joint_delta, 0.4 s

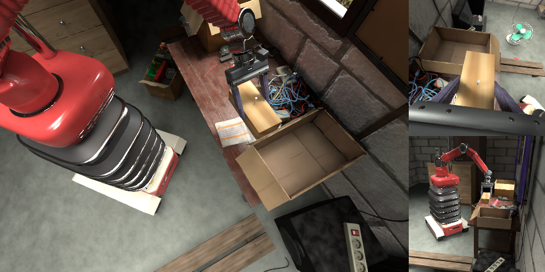R joints -32 57 82 130 -44 113, 682 248 198, 40 -37 -84, -68 -73 0, 90. Camera 696 -145 791, -22 36 -91, 93 36 -9

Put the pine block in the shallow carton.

R575551389519506384485
